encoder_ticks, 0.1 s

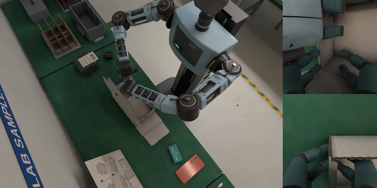R joints 63 39 -82 107 67 -87 -27, 422 -120 23, 1 0 -100, -7 100 0, 2, tips 19 -6 127, 19 12 128, -19 12 127, -19 -6 127. L joints 96 13 -113 83 -75 42 157, 497 -81 84, 9 -44 -89, -2 89 -45, 40, tips 19 28 131, 19 -28 131, -19 -28 131, -19 28 131. Torso joints 684. Base. Camera 663 366 1102, -24 -32 -91, -83 56 2
2767,2496,1110,3268,2811,1061,1744,2,19,-6,127,19,12,128,-19,12,127,-19,-6,127,3135,2193,759,2997,1194,2531,3832,40,19,28,131,19,-28,131,-19,-28,131,-19,28,131,684,0,0,2048

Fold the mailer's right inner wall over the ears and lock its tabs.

2763,2494,1106,3257,2809,1068,1737,0,19,14,115,19,-21,105,-19,-20,106,-19,25,103,3117,2190,749,2989,1182,2512,3829,40,19,28,132,19,-28,131,-19,-28,131,-19,28,131,684,0,0,2048
